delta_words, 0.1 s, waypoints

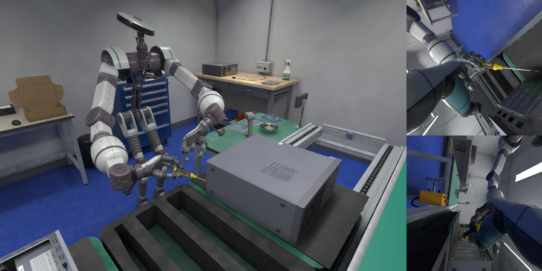R -114 567 860, 95 32 1, 9 -29 95, 14, tips 21 40 153, 34 73 154, 8 75 153. L -44 475 839, 1 27 -96, 94 -34 -9, 24, tips 21 -27 153, 22 -89 155, 9 -54 93. Base. Camera 1496, 0 41 91, 100 1 0

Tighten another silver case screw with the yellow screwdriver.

R right 1 down 1 tipaway 0 close 13t502519494i498490496m500491496 L right 0 tipaway 0 close 1t500500500i500500500m500500500 B500500500
